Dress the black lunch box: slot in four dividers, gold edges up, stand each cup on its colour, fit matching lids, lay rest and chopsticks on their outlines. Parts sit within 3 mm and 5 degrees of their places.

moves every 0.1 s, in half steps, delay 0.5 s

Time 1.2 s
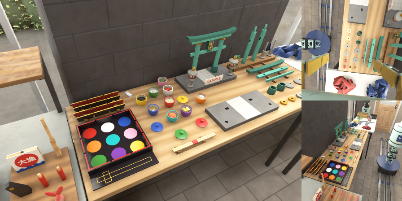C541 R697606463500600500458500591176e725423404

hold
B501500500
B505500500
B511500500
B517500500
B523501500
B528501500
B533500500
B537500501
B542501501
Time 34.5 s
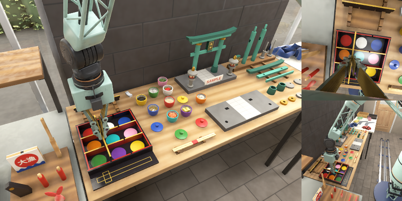C541 R453648372500600500590500543004e501467324

R498502500
R498504500
R498506500
R500508500
R500508500
R498504500500498500500
R500502500
R502502500500502500500
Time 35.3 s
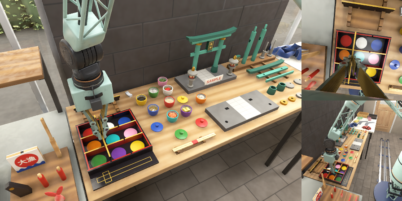C541 R453649372500600500590500543004e501467324

R504504500
R500506500
R498510500
R498512500
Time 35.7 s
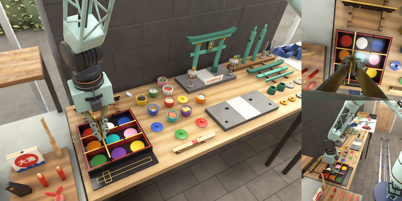C541 R453650372500600500590500544004e500468325

R500510500500498500500
R500506500
R500504500500498500500
R500504502500498500500
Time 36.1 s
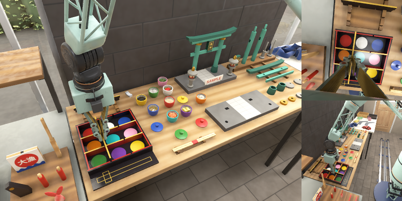C541 R453651372500600500590500543004e500469325

hold
R502504502500502500500
R502504500
R502504498500504498500
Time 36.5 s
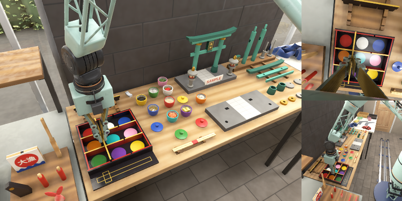C541 R453653372500600500590500544004e500470326

R500504498
R498502500500500500500
R498500502
R500500502500498502500
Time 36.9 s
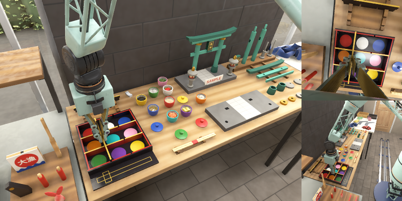C541 R453653372499600500590500544004e500470326

R500502502
R500502500500500500500
R500504500
R500508500
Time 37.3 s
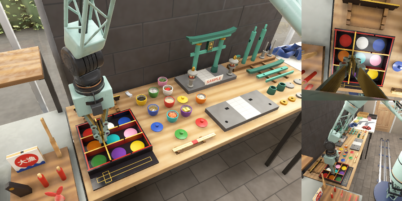C541 R453653372500600500590500543004e499471326

R500508500
R500510500
R500508500
hold
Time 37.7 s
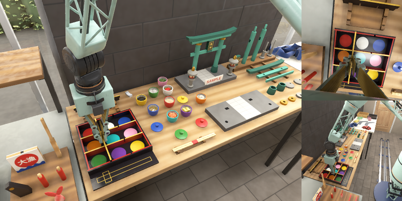C541 R453654372500600500590500544004e499471326

hold
R500504500
hold
hold
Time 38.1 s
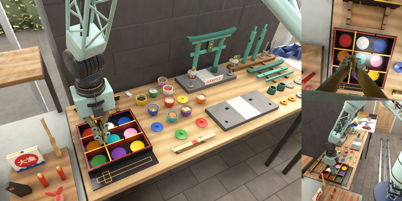C541 R453656372500600500590500544004e499472327

R500500500
hold
hold
hold
R500500500500500500514
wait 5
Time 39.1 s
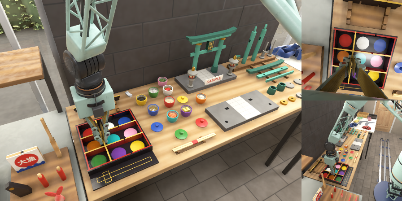C541 R453656372500600500590500544004e499472327

R498480502
R499462506500502500500
R495458523500512500500
R489472542500524498500
R485488548498532498500
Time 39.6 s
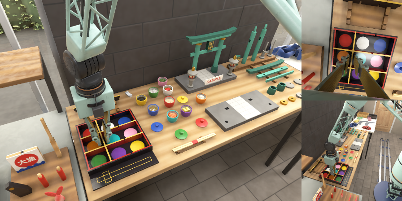C541 R453656372500600500590500544020e499472327

R487496546500536500500
R489502544502536500500
R489500542502536500500
R488500540502538502500
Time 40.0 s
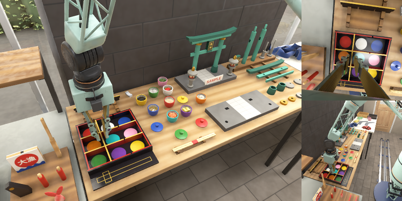C541 R452649374499600501592500540020e501469325

R488502540502538502500
R488500540502536502500
R489500542502536502500
R489500542502538502500
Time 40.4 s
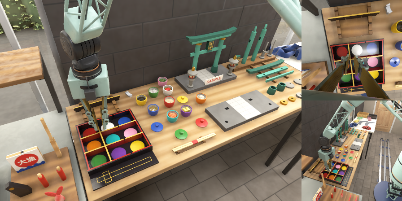C541 R449648384501600499599499515020e501473330

R489502542500538500500
R489500542500536500500
R489498542502536502500
R488500540502536502500
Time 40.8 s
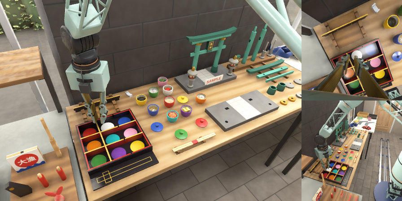C541 R447648393501600500599499487020e501477333

R486500540502536502500
R487500542502538500500
R489500542502538500500
R489502542502536502500
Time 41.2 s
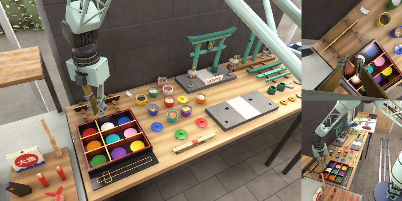C541 R444648402501600499591499459020e501483338

R489500542502536502500
R489500542502536502500
R487502544502534502500
R488500540502524500500
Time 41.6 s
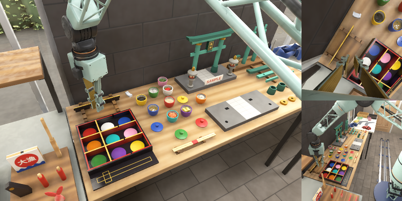C541 R442647411501600499576499435020e501489342

R490502533502514500500
R494500521
hold
hold
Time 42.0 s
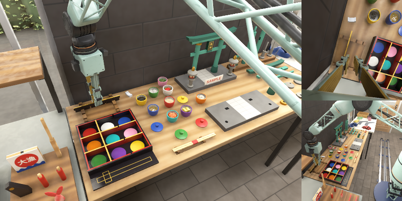C541 R439647420500600499555499416020e500496346

hold
hold
hold
hold
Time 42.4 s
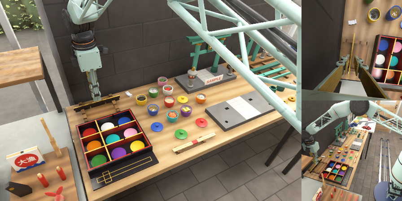C541 R437647427501600499543499410020e500502349

R498514500
R498528502
R498534502
R500528502
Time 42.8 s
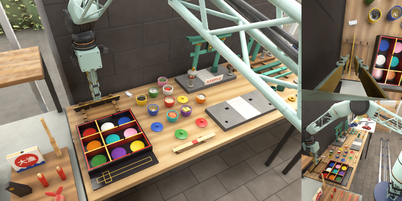C541 R437647427500600500544500410020e500502349

R500524500
R500522500
R500512500
hold
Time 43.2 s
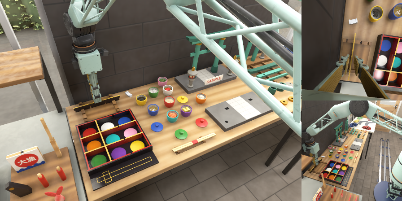C541 R437651428501600500544499410020e499504349

hold
R500500500500500500480
hold
hold
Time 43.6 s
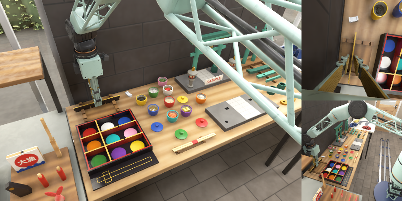C541 R437656428501600500544500410020e499508350

hold
R500500500
hold
hold
hold
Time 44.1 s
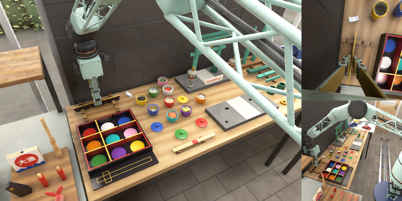C541 R437656428501600500544500410005e499508350

R500476500
R502454498
R510446485500490500500
R521458471500480500500
R526474463500472500500
R526488463498464498500
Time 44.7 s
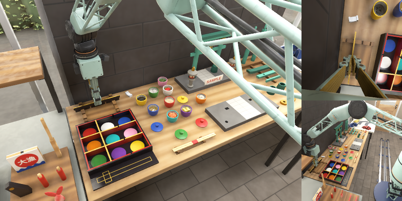C541 R437656428500600500544500410004e499508350

R526500463498462496500
R526500465498462498500
R526498465498462498500
R524500465498462498500
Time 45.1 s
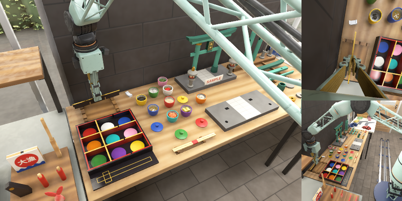C541 R439647424500600501550501414004e501497347

R524502463498462498500
R526498463498462498500
R526498463498462498500
R526500463498462498500
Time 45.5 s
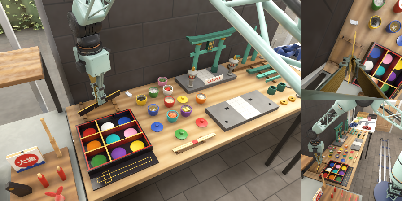C541 R445645416499600501572501431004e504488343

R526498465498462498500
R526500465498462498500
R526500463498464498500
R526500463498464498500
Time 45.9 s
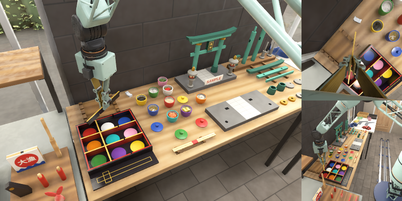C541 R450646409499600501589501455004e506481340

R524500463500462498500
R524498465500462498500
R526498465498462498500
R526500463498462498500
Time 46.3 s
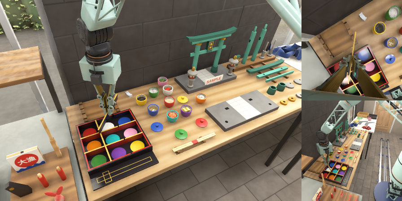C541 R456646401499600501599501483004e508475337

R528502461498462498500
R529502458498466498500
R526510465498478498500
R517516474498490498500
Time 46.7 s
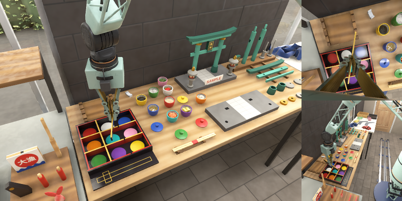C541 R462645393499600501599501512004e510469334

R509512487
hold
R500498500
hold
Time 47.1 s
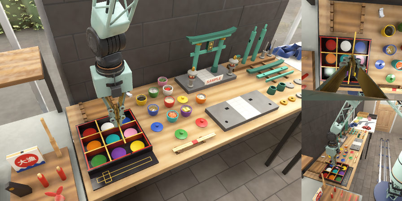C541 R468646384499600501592500540004e512465331

hold
hold
hold
hold
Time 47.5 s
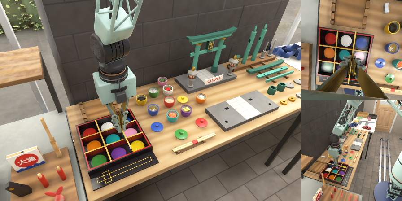C541 R470648381500600500590500544004e511465331

hold
R500502500
R500504500
R500506500
R500508500
R500508500
R502506500
hold
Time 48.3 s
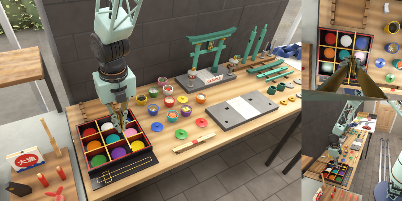C541 R470648381500600500590500544004e511465331

R498502500500502500500
R496504500
R500508500
R502510500
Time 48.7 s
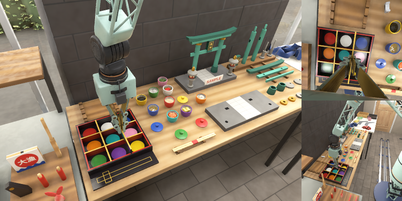C541 R470650381500600500590500544004e511466332

R502510500
R500508500502498500500
R500506500
R500504500500498500500
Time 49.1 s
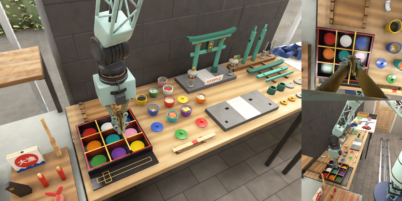C541 R470651381500600500590500543004e511466332

R500504500
R500504498
R498504498
R498504500502504502500
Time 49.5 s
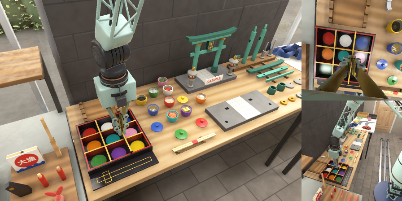C541 R470653381500600500590500544004e510468333

R498504502
R500504502
R502500502
R502500500500498498500
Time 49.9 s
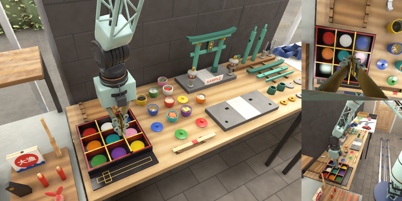C541 R470653381500600500590500544004e510468333

R500500498
R498502498
R498502502
R500504502
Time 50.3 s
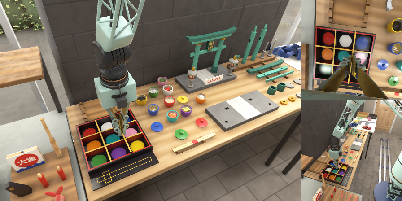C541 R470654381500600501590500543004e510468333

R502508500
R500510500
R500510500
R500508500
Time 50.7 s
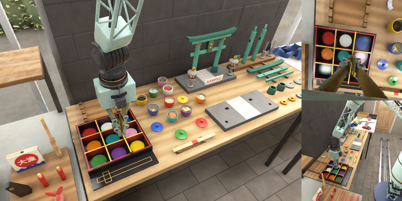C541 R470654381500600501590499544004e509468333

hold
R500504500
hold
hold
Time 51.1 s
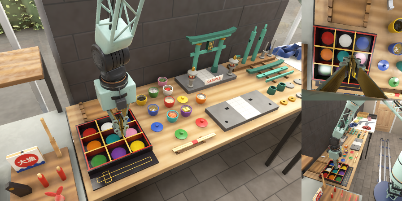C541 R470655381500600501590499544004e509469333

R500500500
hold
hold
hold
R500500500500500500514
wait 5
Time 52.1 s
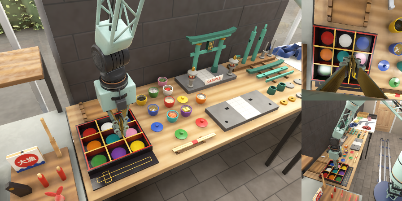C541 R470656381500600501590499544004e509470334

R500480500
R507460505500500502540
R528450529500500502540
R551460557498502500540
R567478575498502498540
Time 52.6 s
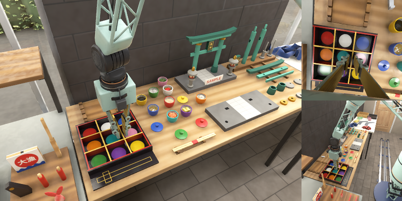C541 R470656381500600500590499544020e509470334

R574492580
R576500582
R576500582
R569500575
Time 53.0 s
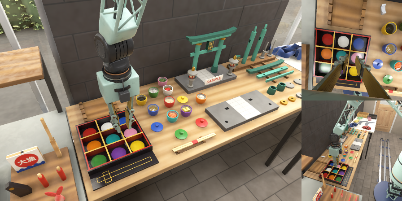C541 R474648385499600501590500544039e513465333

R560500566
R544500549
R530500533
R514500517
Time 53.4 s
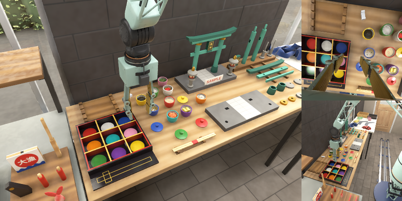C541 R490646402500600499590501543072e525466342

hold
hold
hold
hold
